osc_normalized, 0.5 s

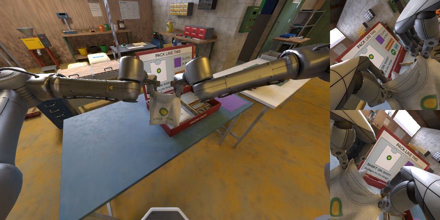R 636 -66 318, 19 2 -98, 95 24 19, 0, tips 17 43 134, 25 57 136, 4 51 135, -11 51 132. L 636 66 319, 19 -2 -98, -95 24 -19, 0, tips 17 -43 134, 27 -57 136, 2 -53 135, -11 -50 131. Base. Head 0 42. Camera 139 2 649, 74 0 -67, 0 -100 0

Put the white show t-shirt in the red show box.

[-0.001, -0.005, 0.000, 0.000, 0.000, 0.000, 1.00, 0.000, 0.000, 0.000, 0.000, 0.000, 0.000, 0.000, 0.000, 0.000, 0.000, 0.000, 0.000, -0.001, -0.005, 0.001, 0.000, 0.000, 0.000, 1.00, 0.000, 0.000, 0.000, 0.000, 0.000, 0.000, 0.000, 0.000, 0.000, 0.000, 0.000, 0.000, 0.208, -0.893, 0.273, 0.000, 0.000]
